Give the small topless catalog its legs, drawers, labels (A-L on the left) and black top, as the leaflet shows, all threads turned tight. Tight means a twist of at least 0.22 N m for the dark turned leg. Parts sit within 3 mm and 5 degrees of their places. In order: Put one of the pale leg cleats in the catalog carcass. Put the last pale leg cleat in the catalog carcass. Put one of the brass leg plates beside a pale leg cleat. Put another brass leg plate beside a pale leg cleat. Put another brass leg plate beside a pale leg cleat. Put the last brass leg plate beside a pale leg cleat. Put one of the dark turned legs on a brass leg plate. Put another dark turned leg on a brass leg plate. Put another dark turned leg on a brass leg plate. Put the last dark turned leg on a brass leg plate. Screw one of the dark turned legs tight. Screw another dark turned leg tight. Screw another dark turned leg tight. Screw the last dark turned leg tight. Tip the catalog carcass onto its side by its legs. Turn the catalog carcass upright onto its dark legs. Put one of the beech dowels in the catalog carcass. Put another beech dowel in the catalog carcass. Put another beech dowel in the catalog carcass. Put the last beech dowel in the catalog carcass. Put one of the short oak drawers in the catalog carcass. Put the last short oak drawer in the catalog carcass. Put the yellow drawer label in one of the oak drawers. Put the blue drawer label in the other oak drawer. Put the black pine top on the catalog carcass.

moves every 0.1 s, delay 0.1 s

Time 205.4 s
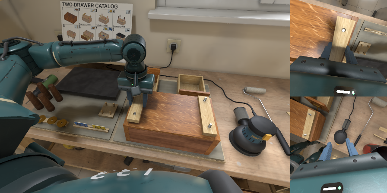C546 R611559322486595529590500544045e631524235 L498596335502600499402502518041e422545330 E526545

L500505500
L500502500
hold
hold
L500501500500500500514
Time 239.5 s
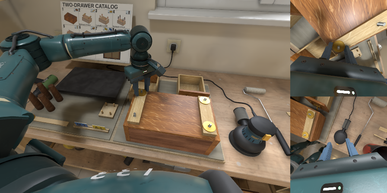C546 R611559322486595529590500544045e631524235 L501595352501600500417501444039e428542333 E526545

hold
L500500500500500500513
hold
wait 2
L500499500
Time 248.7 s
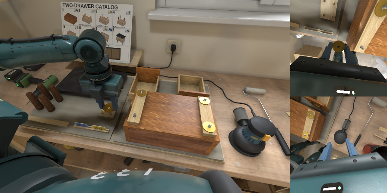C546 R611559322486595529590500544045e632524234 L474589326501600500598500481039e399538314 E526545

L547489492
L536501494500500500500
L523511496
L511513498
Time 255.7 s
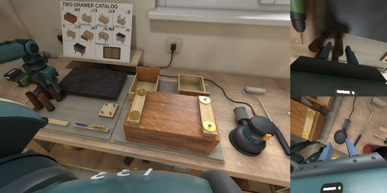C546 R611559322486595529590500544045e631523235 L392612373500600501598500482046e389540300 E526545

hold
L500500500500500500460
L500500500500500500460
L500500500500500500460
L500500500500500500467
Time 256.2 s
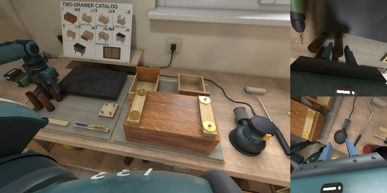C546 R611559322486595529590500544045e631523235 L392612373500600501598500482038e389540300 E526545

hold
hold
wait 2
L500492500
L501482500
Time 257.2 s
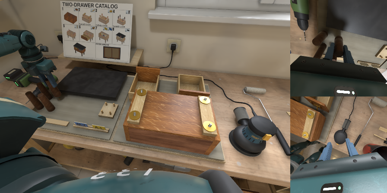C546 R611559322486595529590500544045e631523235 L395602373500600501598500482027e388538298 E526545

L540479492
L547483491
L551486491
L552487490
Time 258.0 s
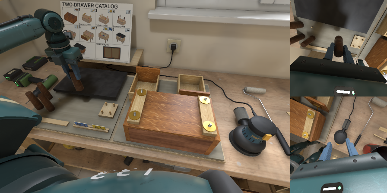C546 R611559322486595529590500544045e631523235 L433586366500600501598500482027e391539303 E526545

L552487490
L552487490
L552487490
L552487490
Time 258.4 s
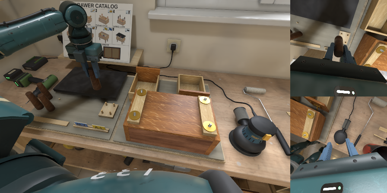C546 R611559322486595529590500544045e631523235 L455581361500600501598500482027e399539313 E526545

L553487490500500500500
L553487490e535495527
Re500499499 L552487490e538493525
L552487490e539494522
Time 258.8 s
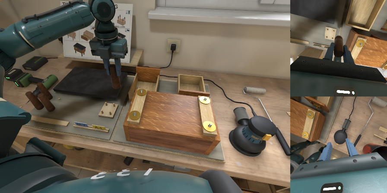C546 R610559322486595529590500544045e631524235 L478576357500600500598500482027e412538325 E526545

L552487491e542494520
L553486491e544486517
L552487490e543481513
L552486490
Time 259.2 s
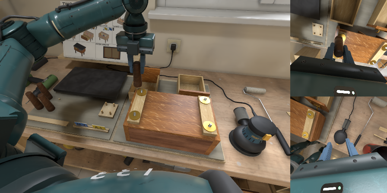C546 R611559322486595528590500544045e631523234 L500570353500600500598500482027e430534334 E526545

L552487490e547483507
L553487490e548480503
L553486490e548481499
L552487490
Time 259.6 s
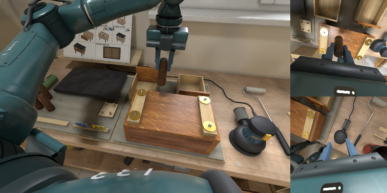C546 R611559322486595529590500544045e631523234 L520565349500600500598500482027e450526337 E526545

L551489490
L550491491
L547497491
L543505492
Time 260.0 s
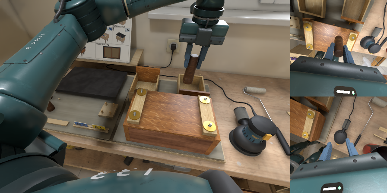C546 R611558322486595529590500544045e631523234 L545559344500600499598500482027e472521334 E526545

L535514494499500500500
L526521496e523506491
L516527497500500499500
L509528498
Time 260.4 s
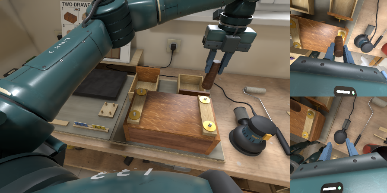C546 R610558322486595529590500544045e631523235 L560564342500600498598500482027e487523330 E526545

L504521499
L501512500
L500505500
hold
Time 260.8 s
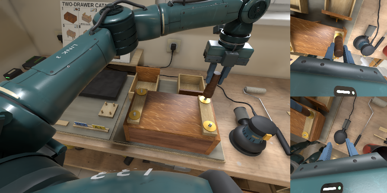C546 R611558322486595529590500544045e631523234 L563573341501600499598499482027e489527330 E526545

hold
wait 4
L500502500
L500504499
L500505499
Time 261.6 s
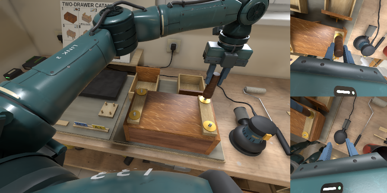C546 R611558322486595529590500544045e631523235 L563574341501600499598499482027e488527330 E526545

L500504500
L500505500
L500506500
L500505500
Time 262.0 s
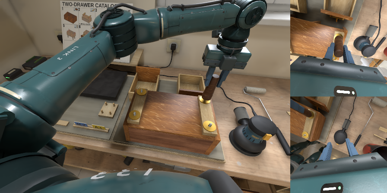C546 R611558322486595529590500544045e631523235 L563576341501600498598499482027e488529330 E526545

L500504500
hold
L500501500
hold
hold
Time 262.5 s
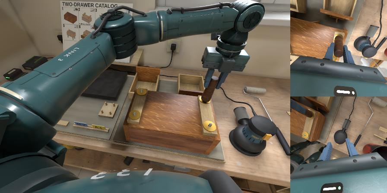C546 R611558322486595529590500544045e631523235 L563577341501600499598499482027e488529330 E526545

L500501500500500500517
hold
hold
hold
hold
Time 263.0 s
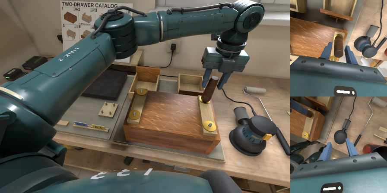C546 R611558322486595529590500544045e631523234 L563578341501600498598499482045e488530330 E526545

hold
L500495500
L500487500
L500476500
L499465500
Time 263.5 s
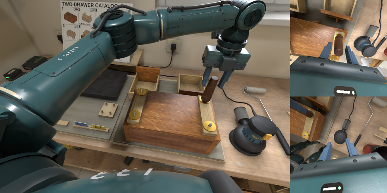C546 R611558322486595529590500544045e631523234 L563575341501600499598499482044e488529330 E526545

L494463500
L486469501
L474482503e476487508
L463493504e462494513
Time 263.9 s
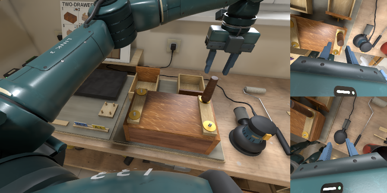C545 R610558322486595529590500544045e631523235 L560561341501600499598499482044e487522330 E526545

L454502505
L449510505
L447513505
L446513505500500501500
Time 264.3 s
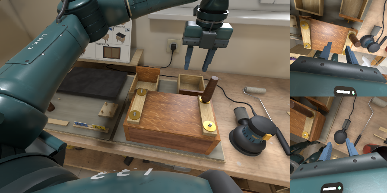C546 R611558322486595529590500544045e631523234 L542561343501600499598499482044e468522335 E526545

L446514505
L446514505e447509498
L446514505e447509494
L447513505e448509490
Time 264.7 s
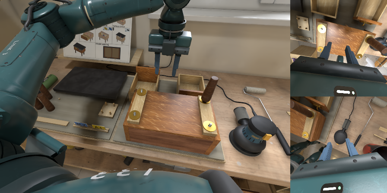C546 R611558322486595529590500544045e631523234 L519567345501600500598499482044e445527336 E526545

L447513505e449509486
L447513505
L447513505
L447514505
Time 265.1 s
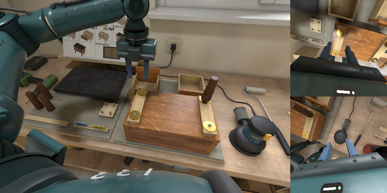C546 R611559322486595529590500544045e631523234 L496573347501600500598499482044e423531331 E526545

L447513505500500500500
L447513505
L447513505
L446514505
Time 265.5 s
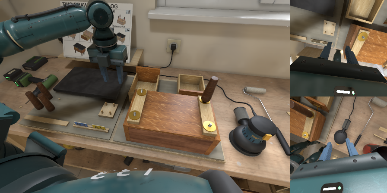C546 R611559322486595529590500544045e631523234 L473578349501600500598499482044e405535319 E526545

L446513505
L447513505
L447513505
L447513505
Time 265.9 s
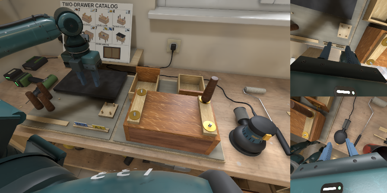C546 R611559322486595529590500544045e631523234 L450584351501600500598499482044e392537304 E526545

L447513505
L447513505
L446513506
Re500499500 L446513506e491502479
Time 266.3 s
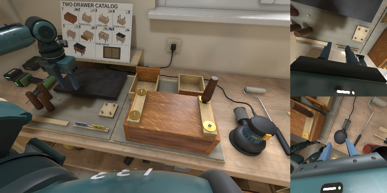C546 R611559322486595529590500544045e631523234 L427590353500600500598500482044e384537291 E526545

L447514505
L448513505
L450512504
L457511504
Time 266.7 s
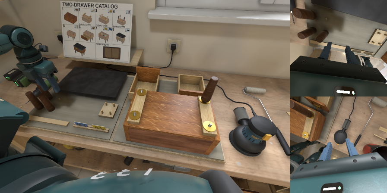C546 R611559322486595529590500544045e631523234 L404595356500600500598500482044e382538284 E526545

L469508503
L483504502
L493501501
L497500501
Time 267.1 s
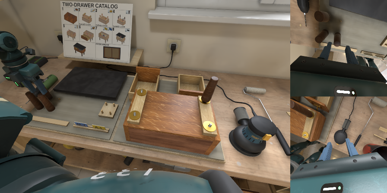C546 R611559322486595529590500544045e631523234 L390599357500600500598500482044e381537282 E526545

hold
hold
L500500500
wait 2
L500510500
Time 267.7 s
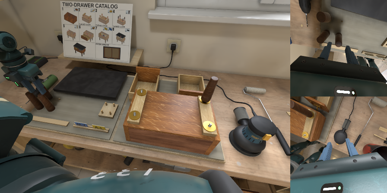C546 R611559322486595529590500544045e631523234 L389599357499600500598501482044e381537282 E526545

L500521500
L500526500
L500525500
L500520500501500500500
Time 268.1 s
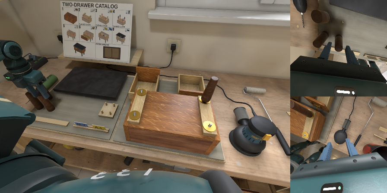C546 R611559322486595529590500544045e631523234 L389607357500600500598501482044e381537283 E526545

L500514499
L500507500
hold
L500500500
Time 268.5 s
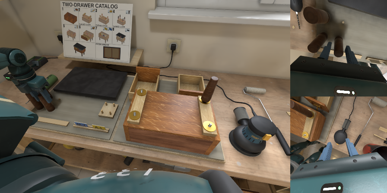C546 R611559322486595529590500544045e631523234 L389612357500600501598501482044e382537284 E526545

L500500500500500500460
L500500500500500500460
L500500500500500500461
hold
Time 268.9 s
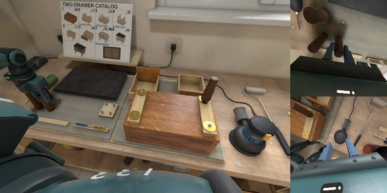C546 R611559322486595529590500544045e631523234 L389613357500600501598501482029e382537284 E526545

hold
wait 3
L500492500
L501482500
L505471499e497502493
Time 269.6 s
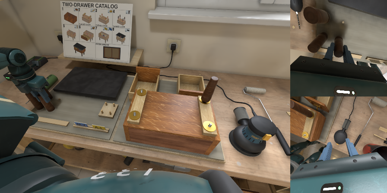C546 R611559322486595529590500544045e631523234 L389611357500600501598501482028e382537284 E526545

L511465497e498502493
L520467494e498502494
L530473491
L540480489
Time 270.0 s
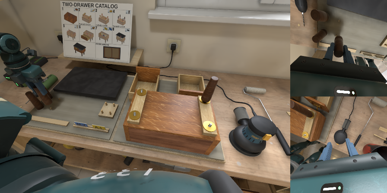C546 R611559322486595529590500544045e631523234 L394598356499600501598501482028e381538281 E526545

L547483488
L551486486
L551487486
L551487486
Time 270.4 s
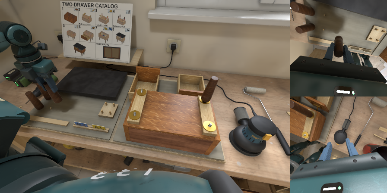C546 R611559322486595529590500544045e631523234 L413590351499600502598501482028e381537282 E526545

L552487486
L552487486
L552487486
L552487486
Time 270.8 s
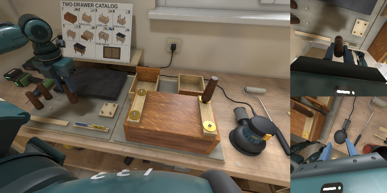C546 R611558322486595529590500544045e631523234 L435585344499600501598501482028e384537290 E526545

L551487486
L551487486
Re500499500 L552487486e526494537
L552487486
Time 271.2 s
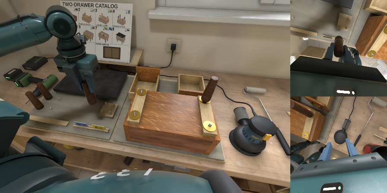C546 R611558322486595529590500544045e631523234 L457579338500600501598500482028e391537304 E526545

L552486486
L552487486
L552487486
L551487486e548488530
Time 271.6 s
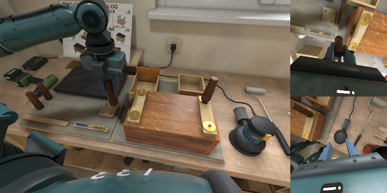C546 R611559322486595529590500544045e631523234 L480574332500600501598500482028e407534321 E526545

L551487486e548484525
L551487486501500499500e551485521
L552487486
L552487486
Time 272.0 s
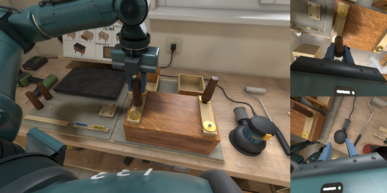C546 R611559322486595528590500544045e631523234 L501568326500600501598500482028e428528332 E526545

L552487486
L552486486
L551487486
L550489486
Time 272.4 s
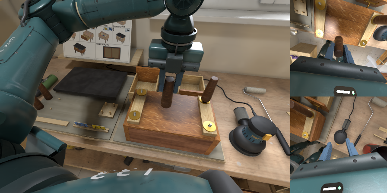C546 R611559322486595529590500544045e631523234 L524563320500600501598500482028e452523336 E526545

L549491487e550487491
L546497488
L542505489
L534514491
